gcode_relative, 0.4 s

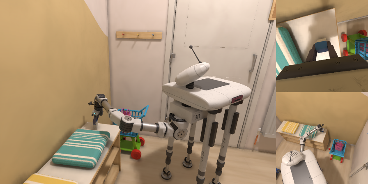R 643 -543 560, 18 -19 -97, -70 -71 0, 34. Camera 1020 661 1259, -52 -78 -33, -84 55 2

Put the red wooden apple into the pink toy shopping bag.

G91 G1 X0.0 Y-0.7 Z-0.6 A0.0 B0.0 C0.0 S60.9
